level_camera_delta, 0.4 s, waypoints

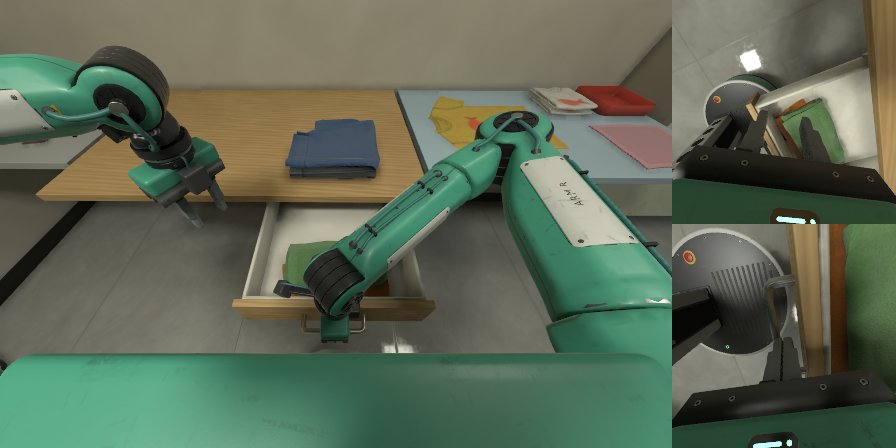R -2 514 134, 0 100 -1, 0 1 100, 1. L -237 316 276, 0 100 -1, 53 1 85, 42. Base. Head 0 52. Camera 1245, 0 79 62, 100 0 0

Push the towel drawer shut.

R500500500500500500505 L501500500500500500500 B500500500
